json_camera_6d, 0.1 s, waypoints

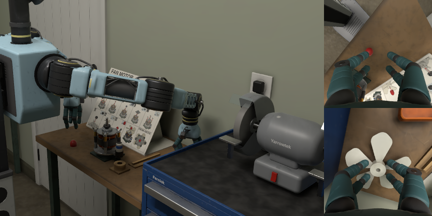R 102 183 1558, -3 95 32, -94 -14 32, 38, tips 19 -27 131, 19 27 131, -19 27 131, -19 -27 131. L -374 63 1688, -3 95 32, 3 -32 95, 38, tips 19 27 131, 19 -27 132, -19 -27 132, -19 27 131. Base. Camera 705, 3 -95 -32
{"right": {"position": [0.102, 0.183, 1.558], "rotation": [-0.351, 0.287, -0.891, -0.936, -0.142, 0.323], "gripper": 0.038, "thumb": [0.019, -0.027, 0.131], "index": [0.019, 0.027, 0.131], "middle": [-0.019, 0.027, 0.131], "ring": [-0.019, -0.027, 0.131]}, "left": {"position": [-0.374, 0.063, 1.688], "rotation": [-0.999, -0.044, 0.020, 0.033, -0.322, 0.946], "gripper": 0.038, "thumb": [0.019, 0.027, 0.131], "index": [0.019, -0.027, 0.132], "middle": [-0.019, -0.027, 0.132], "ring": [-0.019, 0.027, 0.131]}, "base": [0.000, 0.000, 0.000]}

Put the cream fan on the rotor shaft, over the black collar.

{"right": {"position": [0.101, 0.193, 1.561], "rotation": [-0.345, 0.291, -0.892, -0.938, -0.147, 0.315], "gripper": 0.038, "thumb": [0.019, -0.028, 0.131], "index": [0.019, 0.027, 0.131], "middle": [-0.019, 0.027, 0.131], "ring": [-0.019, -0.028, 0.131]}, "left": {"position": [-0.374, 0.063, 1.688], "rotation": [-0.998, -0.048, 0.027, 0.041, -0.321, 0.946], "gripper": 0.037, "thumb": [0.019, 0.027, 0.131], "index": [0.019, -0.027, 0.132], "middle": [-0.019, -0.027, 0.132], "ring": [-0.019, 0.027, 0.132]}, "base": [0.000, 0.000, 0.000]}
